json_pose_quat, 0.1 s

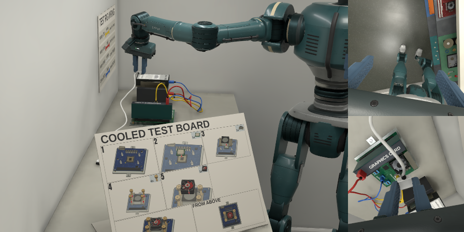R 207 -705 223, -24 -17 -95, 15 -98 13, 23. L 349 155 353, 0 0 -100, 0 -100 0, 110. Base. Camera 1779 314 678, -83 -45 -33, -49 87 3
{"right": {"position": [0.207, -0.705, 0.223], "rotation": [0.077, 0.986, 0.068, -0.129], "gripper": 0.023}, "left": {"position": [0.349, 0.155, 0.353], "rotation": [0.000, 1.000, 0.001, 0.001], "gripper": 0.110}, "base": [0.000, 0.000, 0.000]}

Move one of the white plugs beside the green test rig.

{"right": {"position": [0.204, -0.659, 0.228], "rotation": [0.047, 0.988, -0.047, -0.140], "gripper": 0.000}, "left": {"position": [0.350, 0.155, 0.353]}}
